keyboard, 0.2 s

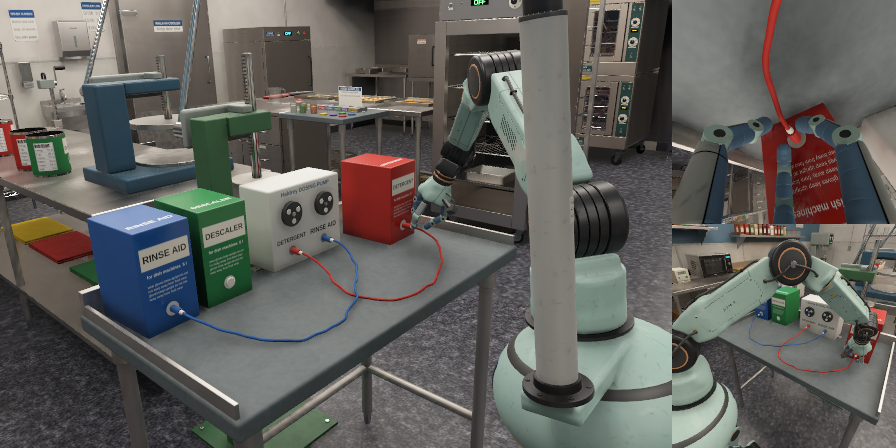R 225 511 1497, -35 89 28, -92 -38 6, 32, tips 0 -24 147, 21 12 147, -21 12 146. Base. Camera 576, -1 32 95, 100 3 0

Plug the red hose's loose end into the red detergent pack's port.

> d6 r11 s5 l1 z11 thumb 0 -9 0 index 8 5 0 middle -7 4 0
